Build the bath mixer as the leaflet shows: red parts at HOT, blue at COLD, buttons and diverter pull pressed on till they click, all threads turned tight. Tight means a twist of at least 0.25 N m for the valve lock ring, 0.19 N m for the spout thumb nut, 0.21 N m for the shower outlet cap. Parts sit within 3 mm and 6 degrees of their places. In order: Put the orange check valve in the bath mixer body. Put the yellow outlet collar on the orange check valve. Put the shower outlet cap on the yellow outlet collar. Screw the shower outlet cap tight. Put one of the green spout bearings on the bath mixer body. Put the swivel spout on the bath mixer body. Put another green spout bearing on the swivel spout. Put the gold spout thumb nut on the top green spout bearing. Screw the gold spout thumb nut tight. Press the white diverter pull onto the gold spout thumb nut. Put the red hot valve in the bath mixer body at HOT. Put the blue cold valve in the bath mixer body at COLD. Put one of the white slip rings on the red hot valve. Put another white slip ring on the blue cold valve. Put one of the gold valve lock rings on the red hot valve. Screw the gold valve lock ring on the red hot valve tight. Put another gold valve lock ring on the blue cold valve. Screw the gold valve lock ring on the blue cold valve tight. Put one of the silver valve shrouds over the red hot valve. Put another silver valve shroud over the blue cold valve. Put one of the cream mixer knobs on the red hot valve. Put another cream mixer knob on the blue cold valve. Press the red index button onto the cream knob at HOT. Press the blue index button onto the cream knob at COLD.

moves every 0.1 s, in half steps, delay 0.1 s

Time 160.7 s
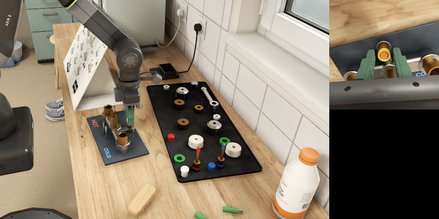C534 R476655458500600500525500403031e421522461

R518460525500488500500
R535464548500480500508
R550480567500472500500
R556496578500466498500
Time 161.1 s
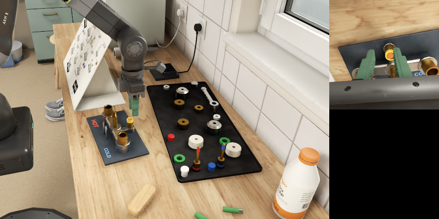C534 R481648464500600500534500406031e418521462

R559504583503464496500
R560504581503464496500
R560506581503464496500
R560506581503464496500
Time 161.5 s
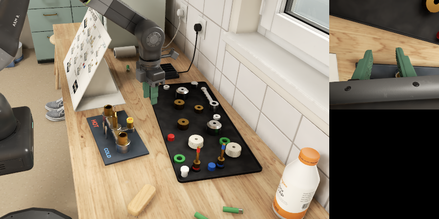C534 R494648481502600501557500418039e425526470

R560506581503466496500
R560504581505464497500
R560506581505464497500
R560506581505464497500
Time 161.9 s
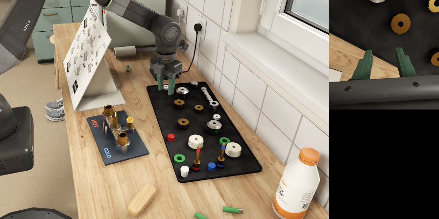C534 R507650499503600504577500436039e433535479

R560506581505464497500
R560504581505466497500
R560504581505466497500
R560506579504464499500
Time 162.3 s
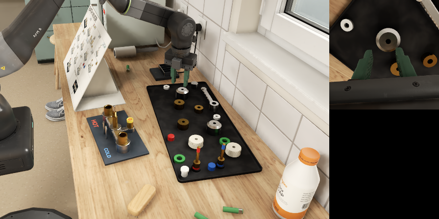C534 R521651517503600507591500459039e441547488

R553506572504468499500
R545504560502474498500
R533500546502480498500
R523502532500486500500
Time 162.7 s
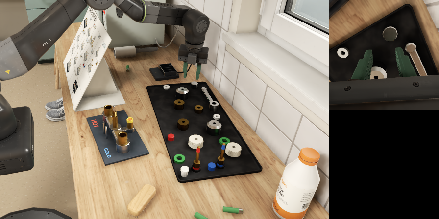C534 R533652533502600510598500482039e449564496

R512500514500492500500
hold
hold
R498498498
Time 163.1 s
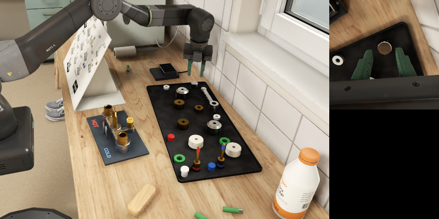C534 R536653538501600510599500489039e452570499

R498502498
R498516498
R499532496
R499546496
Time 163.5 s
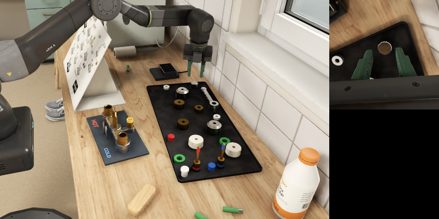C534 R536655537501600510599500489039e452572499

R498550498
R498536500
R498518498500500498500
R498506498
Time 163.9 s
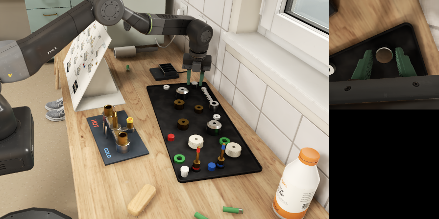C534 R536664537501600510599500489039e453575500

hold
hold
R498498498500500500461
hold
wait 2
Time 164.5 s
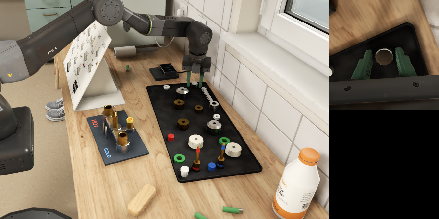C534 R536665537501600510599500489039e453575500

hold
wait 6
R498496498
hold
hold
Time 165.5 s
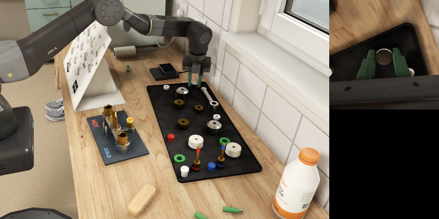C534 R536665537501600510599500489028e453575500

hold
R496480497
R495462493
R483446479
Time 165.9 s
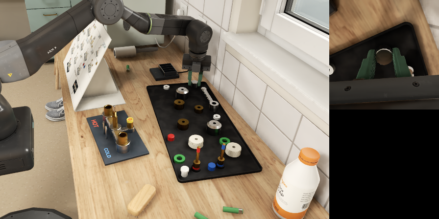C534 R536662537501600510599500489028e453574499

R470442461
R455448440
R444466424
R437480417
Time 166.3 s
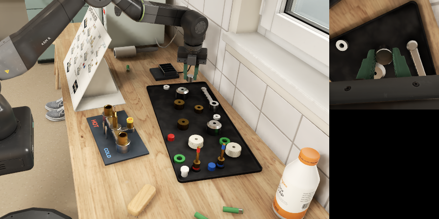C534 R529652527502599510599499489028e448559494

R435488414
R435492416
R435494414
R435494416
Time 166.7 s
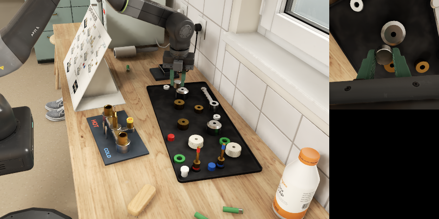C534 R515650509502599510599499489028e439542484

R435494416
R435494416
R435494414
R435494414
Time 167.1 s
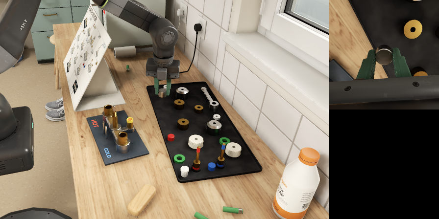C534 R501649491502599510599499489028e431531474

R435494416
R435494416
R437494417
R441494425
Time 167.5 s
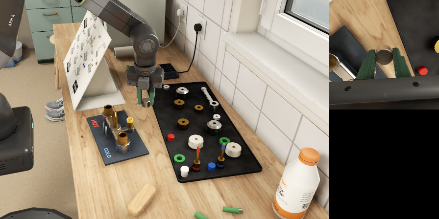C534 R487648472502599510599499489028e422523464

R450494437500502500500
R461496451
R473498465
R485498483
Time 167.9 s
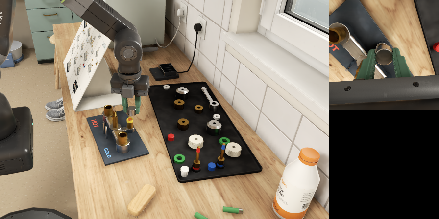C534 R477647459502599511599499488028e415518456

hold
hold
R500498500
hold
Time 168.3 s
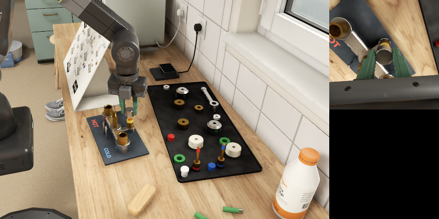C534 R476647458502599510599500488028e415518456

hold
hold
R498500502
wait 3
R498504500
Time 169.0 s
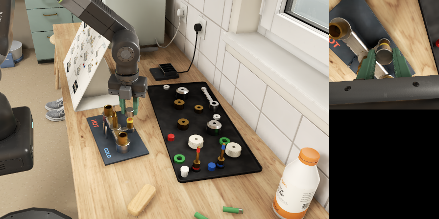C534 R476647458502599510599500488028e415518456

R498512500
R498516500
R498516500
R498516500
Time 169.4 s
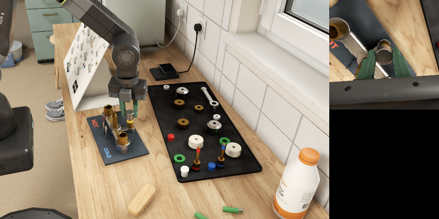C534 R476650458502599510599500488028e417519457

R498516500
R498514500
R498510500
R498510500
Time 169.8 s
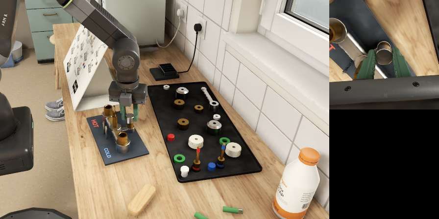C534 R476654458502599510599500488028e420521457

R498508500
R498504500
hold
hold
R498502498500500500510
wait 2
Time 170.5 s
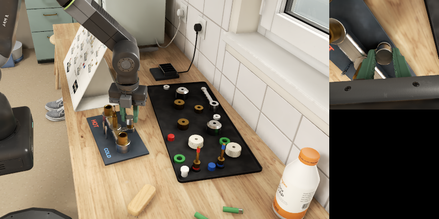C534 R476655458502599510599500488028e421521457

hold
hold
R498500500
R498500502496500501500
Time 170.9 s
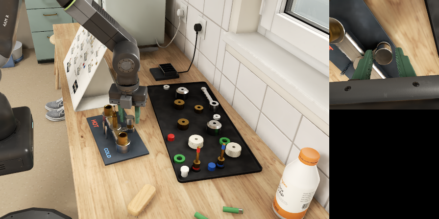C534 R476655458501599510599500488038e421522457

R498500500492500501500
R498500500488500502500
R496500499488500502500
R498500500490498500500
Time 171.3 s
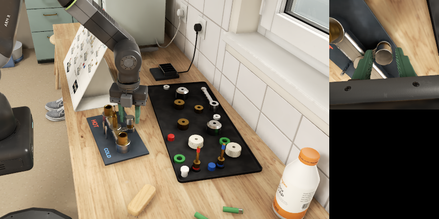C534 R476656458500600502599500488038e422522460

R498498500
R498498500498486500500
R498498500500458500500
R498498500500438500500
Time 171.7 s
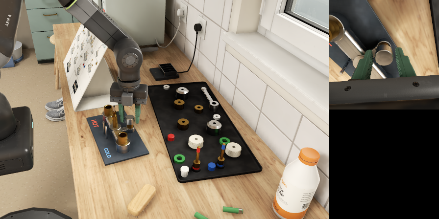C534 R476656458500600500600500497038e422522461

R498498500500434500500
R498498500500448500500
hold
R498500500500494500500
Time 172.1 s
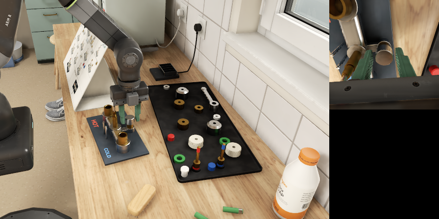C534 R476655458500600500592500538038e422522461

hold
R498498500500500500462
R498498500
hold
hold
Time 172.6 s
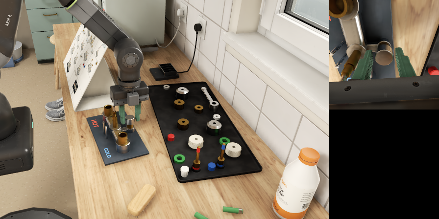C534 R476656458500600500592501539029e422522461

hold
hold
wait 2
R498498500500544498500
R498498500500590498500
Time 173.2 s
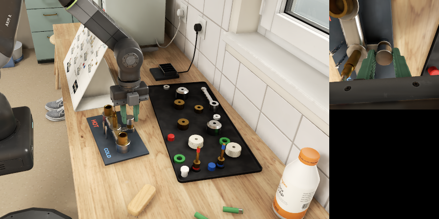C534 R476656458500600500594500535028e422522461

R498498500500606500500
R498498500500604500500
R498498500500604498500
R498498500500606498500
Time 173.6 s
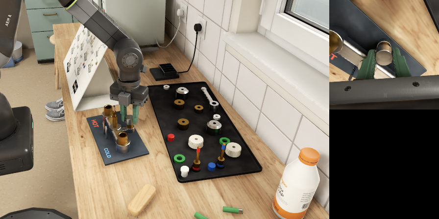C534 R476656458500600500591500459028e422522461

R500498500500606500500
R500498500500606500500
R500498500500606498500
R500498498500606498500
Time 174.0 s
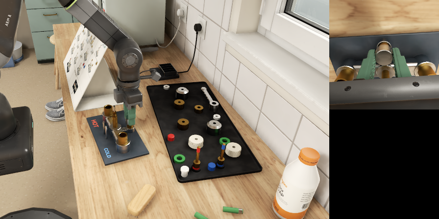C534 R476656458500600500525500403028e422522461

R500498498500606500500
R500498498500606500500
R500498498498606500500
R500498498498606500500
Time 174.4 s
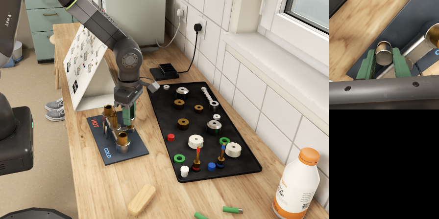C534 R476656458500600500456500410028e422522461

R500498498500606500500
R498498498500604500500
R498498498498604500500
R499498496498606500500
